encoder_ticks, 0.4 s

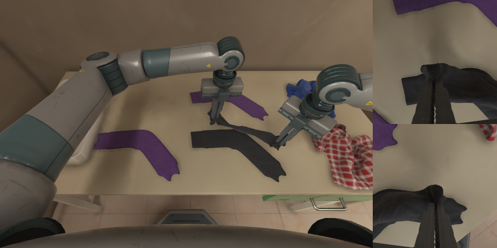R joints 77 71 -84 136 -98 88 -63, 411 -342 913, 0 0 -100, -78 -62 0, 3. L joints 78 2 -83 93 -102 98 -87, 529 -116 914, 0 0 -100, 6 -100 0, 4. Torso joints 709. Base. Head 0 55. Camera 127 -2 1423, 57 0 -82, 0 -100 0
2919,2853,1091,3599,932,3053,1330,3,2933,2068,1109,3103,888,3158,1058,4,709,0,0,2048,2049,2673

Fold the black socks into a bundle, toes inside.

2934,2846,1106,3531,949,3065,1268,2,2954,2035,1113,3009,892,3152,998,2,709,0,0,2048,2051,2673
